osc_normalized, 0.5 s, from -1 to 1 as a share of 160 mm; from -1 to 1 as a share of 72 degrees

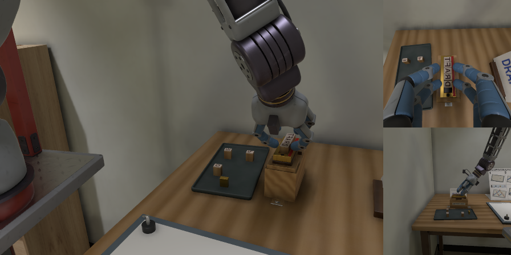R 771 291 898, 12 65 -75, 99 -17 1, 24, tips 18 -21 146, 18 19 147, -18 20 146, -18 -19 146. Base. Camera 776 -327 1148, -29 89 -35, 96 29 -6

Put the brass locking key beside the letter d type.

[-0.081, -0.014, 0.125, -0.005, 0.001, 0.010, 0.48, 0.000, 0.007, 0.003, 0.000, -0.006, -0.007, 0.000, 0.000, 0.000, 0.000, 0.000, 0.000, 0.000, 0.000, 0.000]
